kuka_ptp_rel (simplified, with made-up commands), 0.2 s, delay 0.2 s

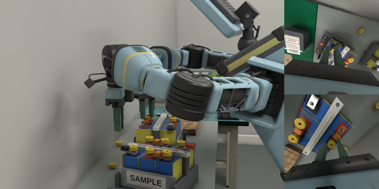R joints 130 8 -92 84 -82 90 -75, 515 19 143, 0 0 -100, 49 87 0, 33. L joints 138 73 -89 109 99 -103 48, 456 404 203, 0 0 -100, 18 -98 0, 16. Torso joints 330. Base. Camera -34 1432 511, 37 -91 -18, -93 -37 -2

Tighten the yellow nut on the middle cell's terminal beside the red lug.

R: PTP_REL {A1 -0.27, A2 0.14, A3 0.39, A4 0.25, A5 -0.36, A6 0.29, A7 -8.57}
R: GRIP(0.0)
